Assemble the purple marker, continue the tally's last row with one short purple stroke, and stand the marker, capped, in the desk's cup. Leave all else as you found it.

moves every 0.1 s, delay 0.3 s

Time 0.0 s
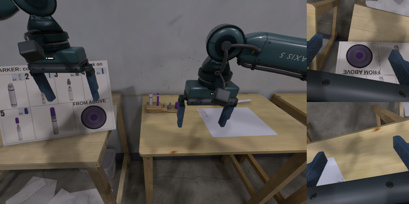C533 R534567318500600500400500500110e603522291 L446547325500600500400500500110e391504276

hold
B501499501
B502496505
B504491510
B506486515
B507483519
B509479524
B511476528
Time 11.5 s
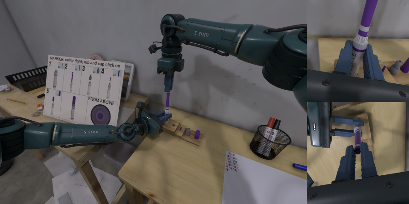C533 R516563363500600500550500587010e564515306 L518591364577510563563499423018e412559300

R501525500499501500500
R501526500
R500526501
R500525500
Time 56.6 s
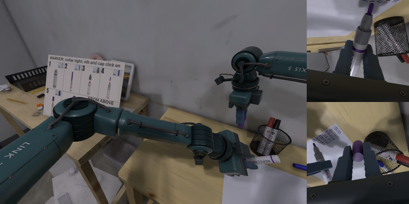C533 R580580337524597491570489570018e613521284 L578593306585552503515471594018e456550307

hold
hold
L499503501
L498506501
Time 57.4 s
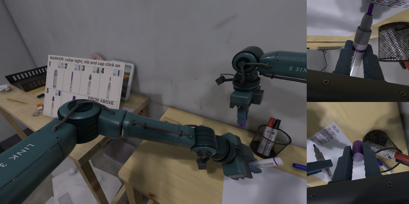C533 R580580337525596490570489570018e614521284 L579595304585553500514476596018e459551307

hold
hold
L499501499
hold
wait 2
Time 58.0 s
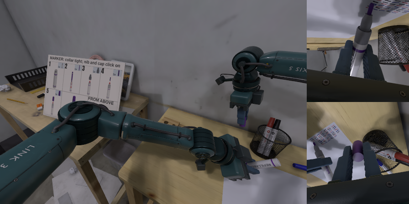C533 R580580337525596490570489570018e614521284 L579596305585553501514476596018e458552307

L500501499
hold
hold
hold
L500501500
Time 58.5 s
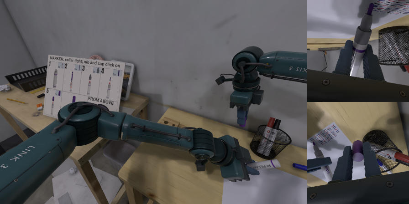C533 R580580337525596490570489570018e614521284 L578597304585553500514476596018e458553307

hold
L500501499
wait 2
L500500500
hold
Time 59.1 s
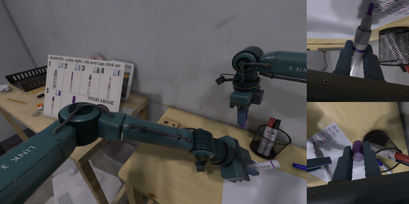C533 R580580337525596490570489570018e614521284 L578597304585553501514476596018e458553307

L500501499
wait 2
L500500500
L500501500
hold
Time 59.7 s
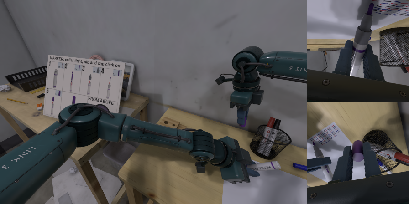C533 R580580337525596490570489570018e614521284 L578598303585553501514476596018e458554307

hold
L500500499
hold
L500501499
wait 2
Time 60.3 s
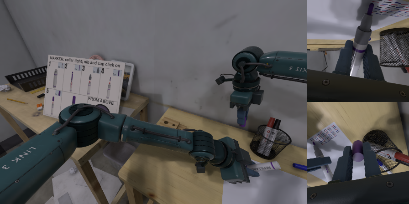C533 R580580337525596490570489570018e614521284 L578598303585553501514476596018e458554307

L500500500
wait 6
L500501500
L501501501
L501501502
L501501502
L501501502
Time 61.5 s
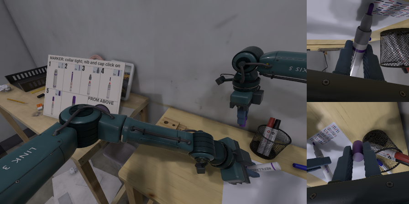C533 R580579337525596490570489570018e614521284 L578598303585553501514476596018e458554306

L501501502
L502501502
L502501502
L501500502
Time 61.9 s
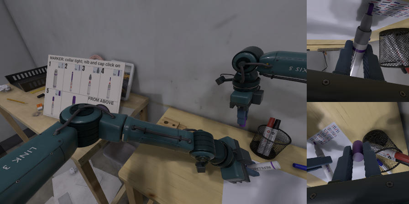C533 R580580337525596491570489570018e614521284 L579598304585553501514476596018e459554306

L500499501
L500497500
L500492500
L500489500
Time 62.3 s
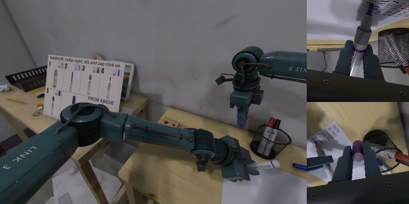C533 R580580337525596490570489570018e614521284 L579598305585553501514476596018e459553306

L500490500
L501492500
L501495500
hold
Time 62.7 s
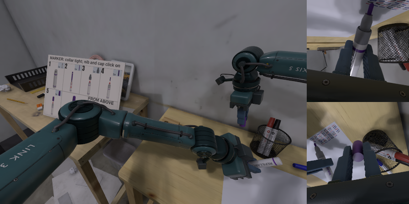C533 R580580337525596490570489570018e614521284 L579595305585553501514476596018e459551307

hold
hold
R500498500 L500499501502501500500
R500496500501500501500 L500498503505502499500
R500494499 L500496505510504499500
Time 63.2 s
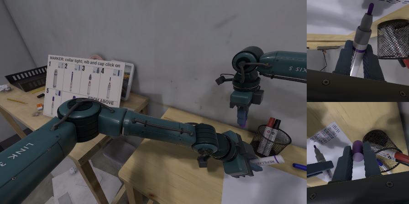C533 R580580337525596490570489570018e614521284 L580593305585553501514476596018e459550307

R500491499501500502500 L500494507515506499500
R500488499502500502500 L501492510520508498500
R501485499502501502500 L501491512524509498500
R501483499503501503500 L501489514528510499500
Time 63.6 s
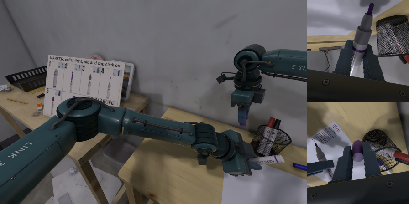C533 R580578337524597491571489570018e614520283 L580592306585552502517468593018e459549307

R501481498503500504500 L501488515531511499500
R501480498503500504500 L501487516535512499500
R501479499503500504500 L501486517537511500500
R500479499503500504500 L501486519539511501500
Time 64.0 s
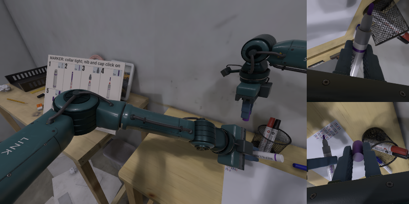C533 R581571336520598495572489569018e616519280 L580588311587548508528437573018e459544307

R500478499504501504500 L501485520540511501500
R501479499504501504500 L501485520541511502500
R501479499504500504500 L501485519542510503500
R501480498503500505500 L501485519542509504500
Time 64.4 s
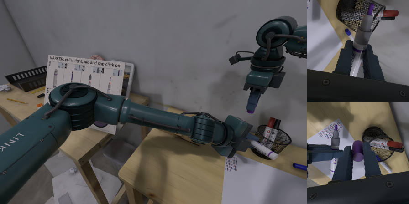C533 R581562336514599500572490569018e618517277 L580582319589541517537410521018e458540307

R501481499503501505500e503495492 L500485519542507504500
R501483499504501504500 L500486518540506505500
R500483499504500504500 L501486518538505505500
R500485500503500504500 L501487516536505505500
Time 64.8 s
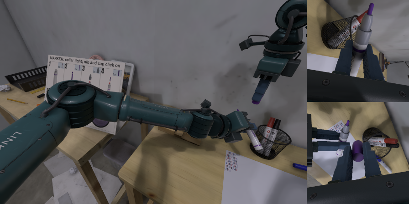C533 R581553335507600505573491567018e620516273 L581576328591531526540419457018e458539307

R501486500502501504500 L501489515534504505500
R500487500502501503500 L500490514531502505500
R500489500503500502500 L501491511527501505500
R500491500502500502500 L500492510522500504500
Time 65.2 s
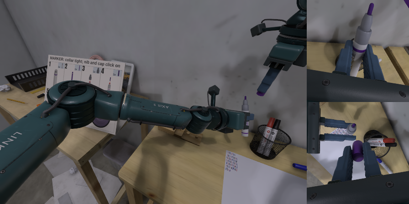C533 R582545335501599511575492566018e621515271 L581569335592520534539462416018e458540307

R501493499502500502500 L500493508518500503500
R500495500501500502500 L500496506513500503500
R500497500 L500498503507500502500
L500499502503500501500
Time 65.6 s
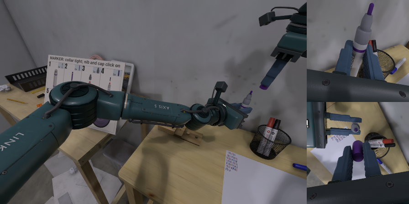C533 R582540335497599514575493565018e621514269 L581565341591512539539502408018e459540307

hold
hold
hold
R498503503
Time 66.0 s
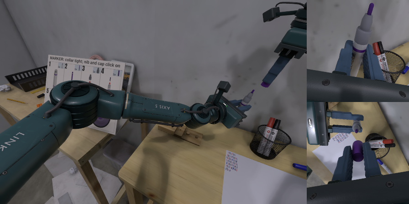C533 R582539335495599515576494565018e622514269 L581564343591510540538516409018e460539307

R496506505
R496507507
R496508507
R496510507
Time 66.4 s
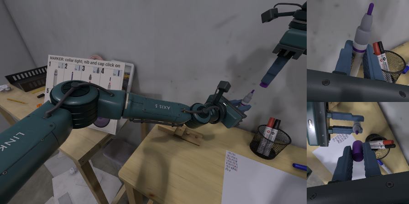C533 R581540336495599515575494565018e621515269 L581564343591510540538516409018e460539307

R497511506
R498513504
R498515503
R499514502
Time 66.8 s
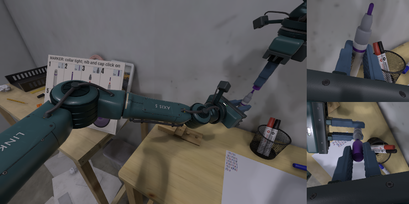C533 R579544339495599515576494565018e620515271 L581564343591510540538516409018e460539307

R500512502
R500510502
R500508502
R500507501e500499499 L500499499
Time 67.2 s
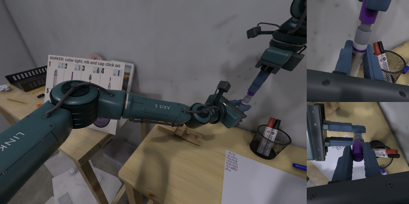C533 R579550340495599515575494565018e621517272 L581564343591510540538516409018e460539307

R500508501
R500509501
R500510502
R500509502
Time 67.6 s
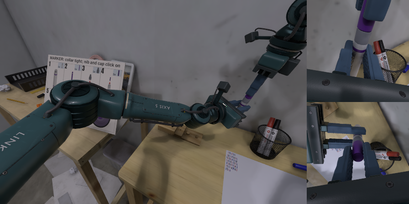C533 R579552340495599515575494565018e621518272 L581565343591511540538516409018e460539307

hold
hold
R501504501
R501502500
R501499500
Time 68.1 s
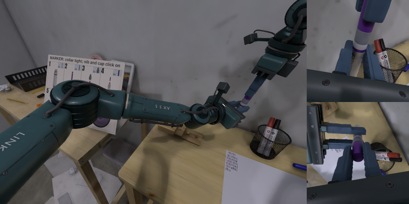C533 R578553341494599515575494566018e621518272 L581566343591511540539516409018e460539307

R501497500
R500496500
R500496499
R500497499
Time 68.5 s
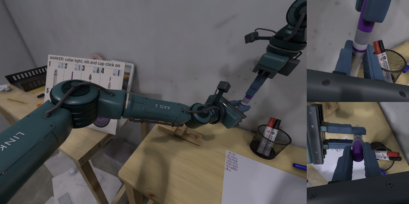C533 R579552340494599515575494565018e621518272 L581564343591510540539516409018e460539307

R500498500
hold
hold
L500502500501500500527
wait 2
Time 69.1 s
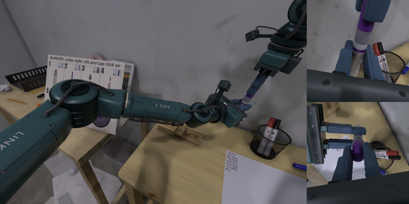C533 R579551340495599515575494565018e621517272 L581563343591510540539516409018e460539307

hold
hold
hold
hold
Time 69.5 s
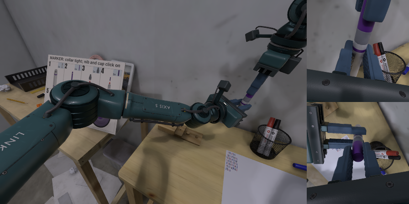C533 R579551340495599515575494565018e621517272 L581564343591509540539516409022e460539307

hold
L495499498
L488498494
R501499499 L479497491
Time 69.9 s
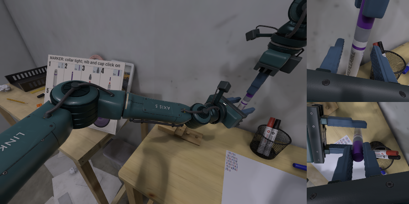C533 R579551340495599515575494565018e621517272 L581564343591509540539517409045e460539307

R503498499 L471497488
R510494497500501499500 L471497488
R521489493500502499500 L477498490
R531485490500503499500 L485498493
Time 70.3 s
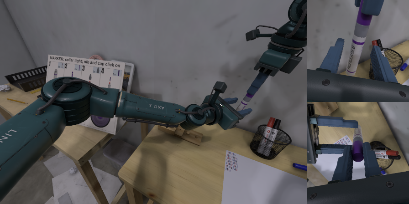C533 R579551340495599515575494565018e621517272 L576563340591509540539517409045e454537308

R538483488500503498500 L494499497
R540484487500503498500
R539487487500503498500
R533491489500502498500e507503485
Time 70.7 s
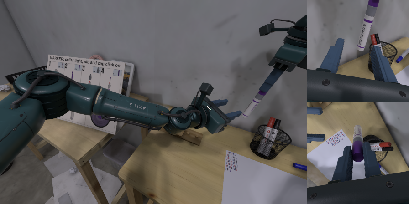C533 R588546337496599515577493563018e624518268 L566562336591509540539517409045e444534308

R524494493500502498500
R514497496
R506499498
hold
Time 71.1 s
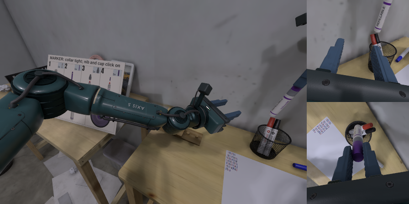C533 R604540332500599515579491560018e627520261 L565562336591509540539517409045e444534308

hold
hold
R502504498497500500500
R506510495494500500500
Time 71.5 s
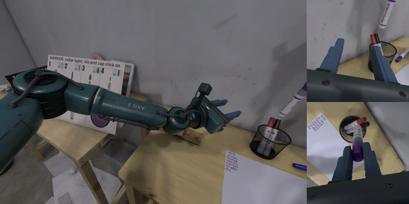C533 R608540331501599515580490559018e628520260 L565562336591509540539517409045e444534308

R510520492491500501500
R513530490489500501500
R509538494492500500500
R504541498497500500500
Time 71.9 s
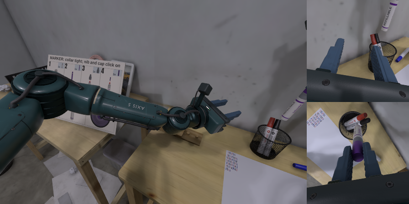C533 R610543329501600509580494560018e628521260 L565562336591509540539517409045e444534308

R501537500
R500531500
R500526500
R500523500
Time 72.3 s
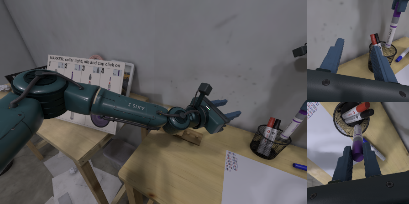C533 R613560327500600499580500560018e630527259 L565562336591509540539517409045e444534308

R500522500
R500521501e501502498
R500517501
R500512500
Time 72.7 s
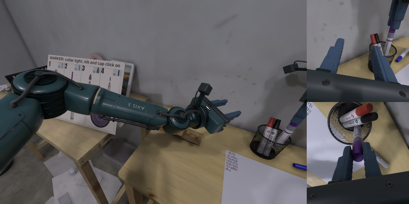C533 R613571327500600500580500560018e632531256 L565562336591509540539517409045e444534308

R500509499
R500507500
R500504500
hold
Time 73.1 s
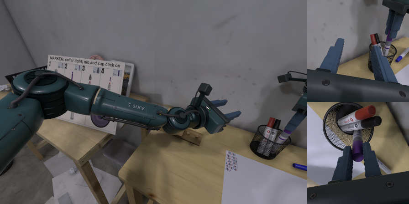C533 R613578327500600500580500560018e632532255 L565562336591509540539517409045e444534308

hold
hold
R500500500
hold
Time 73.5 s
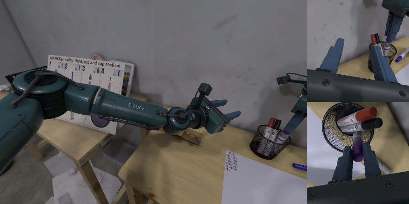C533 R613579327500600500580500560018e632533255 L565562336591509540539517409045e444534308

hold
hold
R500501500500500500510
hold
R500500500
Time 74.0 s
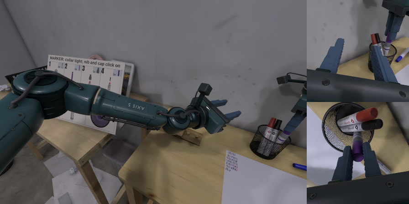C533 R613579327500600500580500560018e632533255 L565562336591509540539517409045e444534308

hold
hold
R500497500
R500492500
R499482499
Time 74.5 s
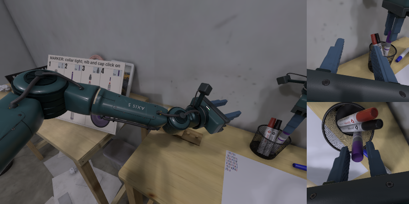C533 R613579327500600500580500560028e632533255 L565562336591509540539517409045e444534308

R498472498500500500532
R492468492
R483471483
R478475478
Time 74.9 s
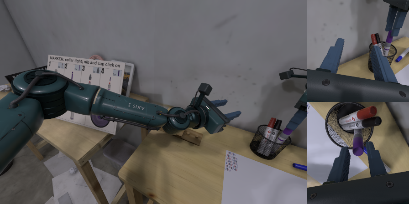C533 R613573327500600500580500560028e632532256 L565562336591509540539517409045e444534308

R477479477
R481485482
R487491488
R494496494
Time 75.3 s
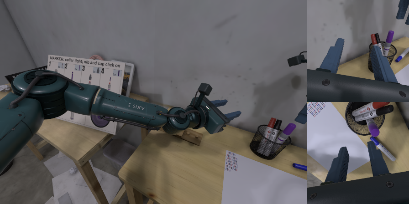C533 R605561319500600500580500560036e632530254 L565562336591509540539517409045e444534308

hold
hold
hold
hold
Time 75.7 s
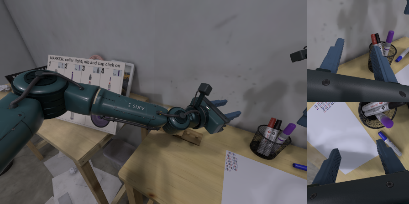C533 R601557315500600500580500560060e633530253 L565562336591509540539517409045e444534308

hold
hold
hold
hold
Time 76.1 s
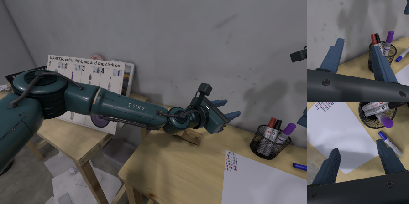C533 R601557315500600500580500560060e633530253 L565562336591509540539517409045e444534308

hold
hold
hold
hold
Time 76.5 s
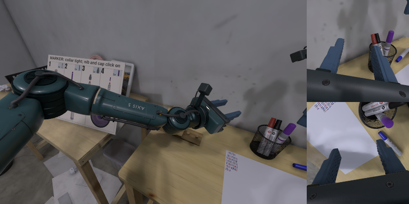C533 R601557315500600500580500560060e633530253 L565562336591509540539517409045e444534308

done
